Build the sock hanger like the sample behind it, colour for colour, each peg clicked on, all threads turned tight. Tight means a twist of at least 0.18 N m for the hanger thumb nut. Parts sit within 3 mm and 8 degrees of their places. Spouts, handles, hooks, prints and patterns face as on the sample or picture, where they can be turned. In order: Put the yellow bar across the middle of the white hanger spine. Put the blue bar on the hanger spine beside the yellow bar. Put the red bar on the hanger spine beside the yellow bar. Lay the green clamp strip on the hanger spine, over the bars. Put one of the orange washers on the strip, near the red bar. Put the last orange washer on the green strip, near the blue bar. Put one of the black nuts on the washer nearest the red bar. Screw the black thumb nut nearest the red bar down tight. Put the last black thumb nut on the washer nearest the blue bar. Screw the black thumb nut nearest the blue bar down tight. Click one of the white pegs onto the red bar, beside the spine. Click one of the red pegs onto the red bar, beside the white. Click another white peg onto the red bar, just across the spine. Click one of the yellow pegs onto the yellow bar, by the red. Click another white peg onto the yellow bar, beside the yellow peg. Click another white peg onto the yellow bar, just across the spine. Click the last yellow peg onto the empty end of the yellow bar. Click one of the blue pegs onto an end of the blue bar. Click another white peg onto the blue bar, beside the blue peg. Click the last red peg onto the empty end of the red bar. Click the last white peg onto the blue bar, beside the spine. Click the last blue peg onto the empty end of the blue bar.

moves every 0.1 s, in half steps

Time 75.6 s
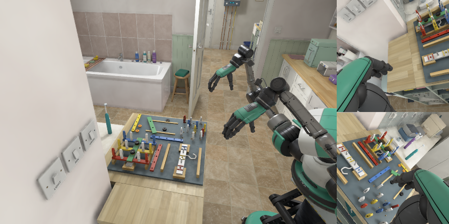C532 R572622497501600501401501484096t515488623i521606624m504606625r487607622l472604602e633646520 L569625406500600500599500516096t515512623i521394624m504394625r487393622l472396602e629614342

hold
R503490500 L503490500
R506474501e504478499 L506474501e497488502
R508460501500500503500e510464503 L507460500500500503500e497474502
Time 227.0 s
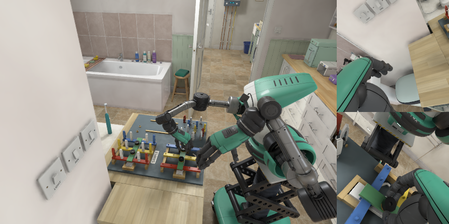C532 R521691454501600499599499489025t515526624i523566626m506566625r490540566l479539559e548652516 L538618362500600500600500510096t515512623i521394624m504394625r487393622l472396602e610634336

R500498500504478501500t500504500i500494500m500495500
Rt500499500i500499500m500495500
Rt501505499i500496499m500498499
R500500502500500502500t501513496i499493497m500495497r500500498l500501498
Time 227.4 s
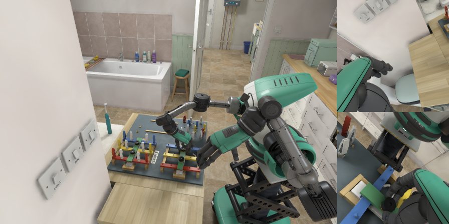C532 R521691454501600501600499498022t515526624i524564626m506563626r490540566l479539559e548652512 L538618362500600500600500510096t515512623i521394624m504394625r487393622l472396602e610634336

Rt502520494i499490496m500493496r500500497l501500497
R499500502500528502500t502523493i498488496m500490496l501500497e502492526
R498500500500572500500t502525491i498487495m499489495r500500497l501500498
R500500500500602500500t503527490i497485495m499488494r500500497l500500498
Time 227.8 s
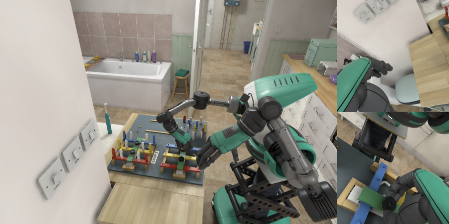C532 R521691454500600501594500466019t514529624i524563625m506563625r490540562l479539556e549651519 L538618362500600500600500510096t515512623i521394624m504394625r487393622l472396602e610634336

R498502500498612500500t504530488i497483494m499486493l500500498e521500608
R500504500498612500500t505533486i497482494m499484493r500500497l500500498
R500504500498612500500i497481493l500501498
R500504500500612500500r500501497l500501498e544484592
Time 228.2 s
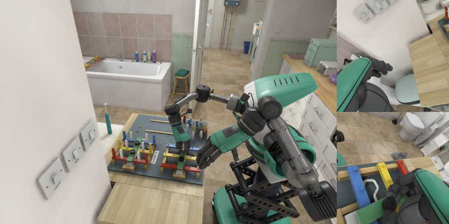C532 R521692454500600501539501408018t514529624i525563625m505562624r490540559l479540553e554651541 L538618362500600500600500510096t515512623i521394624m504394625r487393622l472396602e610634336

R500504500498612500500t506533485l500501498
R500504500498606500500e544460561
R500504498498600500500r499501499l500501499e538440536
R500502498498590500500
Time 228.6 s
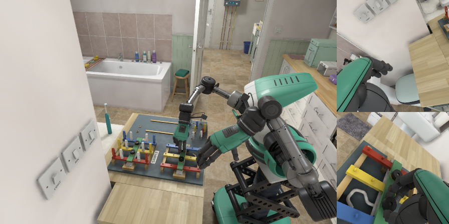C532 R521692454501600501465501406018t514529624i525562625m504561624r490541557l478541552e563642553 L538618362500600500600500510096t515512623i521394624m504394625r487393622l472396602e610634336

R501502498498574500500
R500502498500560500500m501486493r500501499l500501499
R500502498500556502500e504464483
R500502498500556502500
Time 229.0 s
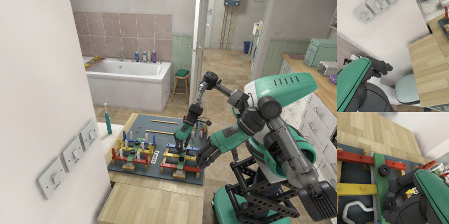C532 R521692455500600500427500432018t514529624i525562625m506562624r490542556l478542551e566634552 L538618362500600500600500510096t515512623i521394624m504394625r487393622l472396602e610634336

R500502498500554500500
R500502498500554500500
R500504498500554500500e493470463
R500502498502554500500
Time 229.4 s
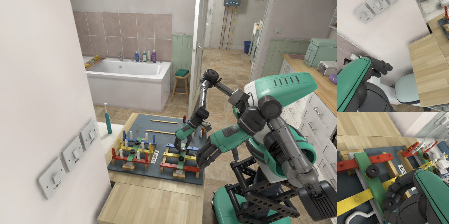C532 R521692455500600500408500461018t513529623i525562625m506562625r490542556l478542551e565628547 L538618362500600500600500510096t515512623i521394624m504394625r487393622l472396602e610634336

R500502498502556500500
R500504498502556500500t509534486r500501500
R500502500500554500500e489480447
R500502500500554500500
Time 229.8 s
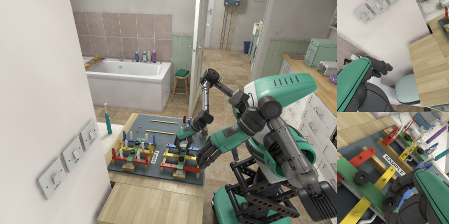C532 R521692455500600500400500505018t512529623i525561625m506562625r490543556l478542551e563623537 L538618362500600500600500510096t515512623i521394624m504394625r487393622l472396602e610634336

R500504498502556500500
R500504498502556500500
R500502498502554500500t510534485e492488444
R500502500500550500500
